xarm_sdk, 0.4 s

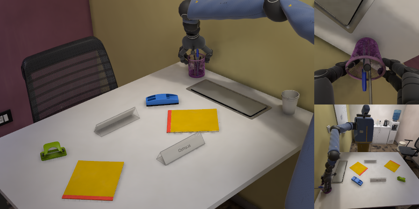R 1127 -429 830, 27 -36 -89, 79 61 0, 75, tips 0 -53 176, 15 48 176, -15 42 175. Camera -449 1100 1827, 68 -54 -49, -65 -76 -6
arm.set_servo_cartesian([1126.9, -428.9, 829.9, -179.7, 26.9, 127.5])
arm.set_gripper_position(420)
arm.move_thumb(0.0, -52.8, 176.2)
arm.move_index(15.2, 47.7, 175.7)
arm.move_middle(-15.2, 42.2, 174.6)

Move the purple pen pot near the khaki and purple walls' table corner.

arm.set_servo_cartesian([1127.2, -429.2, 830.4, -179.6, 26.9, 127.7])
arm.set_gripper_position(488)
arm.move_thumb(0.0, -59.1, 176.3)
arm.move_index(15.2, 55.6, 178.2)
arm.move_middle(-15.2, 50.0, 178.5)
